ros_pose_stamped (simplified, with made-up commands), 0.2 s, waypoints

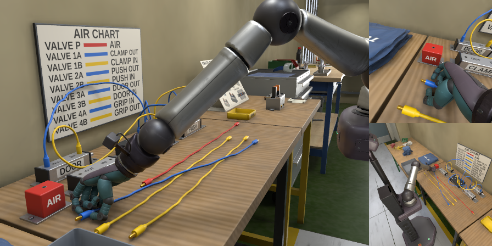R 617 504 -3, 4 49 -87, 100 -7 0, 14, tips 17 26 106, 17 68 107, 6 43 74, -10 40 66, -22 39 59. Base. Camera 126 967 366, 45 -86 -24, -89 -46 -2
pose: {position: {x: 0.6166, y: 0.5037, z: -0.0028}, orientation: {x: -0.709, y: -0.659, z: -0.185, w: 0.170}}
gripper: {position: 0.0144}
thumb: {thumb_x: 0.0171, thumb_y: 0.0262, thumb_z: 0.1061}
index: {index_x: 0.0171, index_y: 0.0680, index_z: 0.1075}
middle: {middle_x: 0.0062, middle_y: 0.0432, middle_z: 0.0736}
ring: {ring_x: -0.0102, ring_y: 0.0404, ring_z: 0.0663}
little: {little_x: -0.0217, little_y: 0.0392, little_z: 0.0595}
base: {forward: 0.0000, left: 0.0000, turn_left: 0.000}

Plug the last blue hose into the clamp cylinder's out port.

pose: {position: {x: 0.6169, y: 0.5043, z: -0.0049}, orientation: {x: -0.712, y: -0.656, z: -0.185, w: 0.170}}
gripper: {position: 0.0145}
thumb: {thumb_x: 0.0171, thumb_y: 0.0263, thumb_z: 0.1061}
index: {index_x: 0.0167, index_y: 0.0681, index_z: 0.1073}
middle: {middle_x: 0.0062, middle_y: 0.0440, middle_z: 0.0748}
ring: {ring_x: -0.0103, ring_y: 0.0405, ring_z: 0.0665}
little: {little_x: -0.0214, little_y: 0.0396, little_z: 0.0591}
